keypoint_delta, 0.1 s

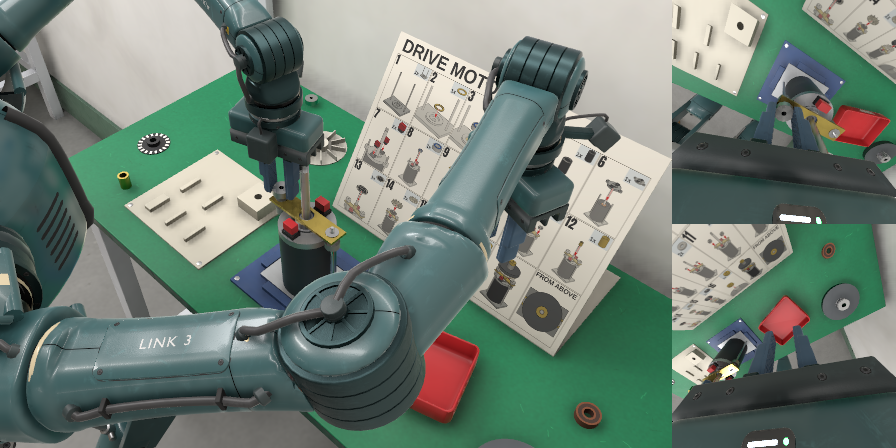R 177 541 489, -1 100 -1, 45 0 -89, 26. L -74 615 655, 0 100 0, 89 0 -46, 23. Base. Camera 1587, 0 73 69, 100 0 0

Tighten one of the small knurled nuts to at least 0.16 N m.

R500500500 L501500500473500503527499498
